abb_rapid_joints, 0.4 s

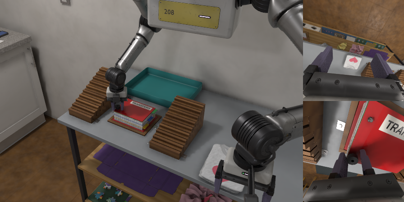R joints -53 4 16 106 18 -56 138, -2 -353 81, 0 0 -100, -40 91 0, 33. L joints 50 45 -56 95 63 -95 41, 536 290 387, 0 0 -100, 0 -100 0, 94. Torso joints 653. Base. Camera 1016 275 943, -75 -33 -57, -40 92 0
T_ROB_R: MoveAbsJ [-52.9,3.6,16.4,105.8,18.4,-55.9,138.3], vmax, fine, tool0;
T_ROB_R: g_MoveTo 32.6;
T_ROB_L: MoveAbsJ [50.5,44.7,-56.3,94.7,63.4,-95.3,40.5], vmax, fine, tool0;
T_ROB_L: g_MoveTo 94.0;
Set_torso [653.1];
Set_base [0.0,0.0,0.0];

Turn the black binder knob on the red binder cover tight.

T_ROB_R: MoveAbsJ [-55.7,21.4,0.7,105.9,16.1,-49.6,112.9], vmax, fine, tool0;
T_ROB_L: MoveAbsJ [50.5,44.8,-56.3,94.8,63.5,-95.4,40.6], vmax, fine, tool0;
Set_torso [652.1];
Set_base [0.0,0.1,0.0];
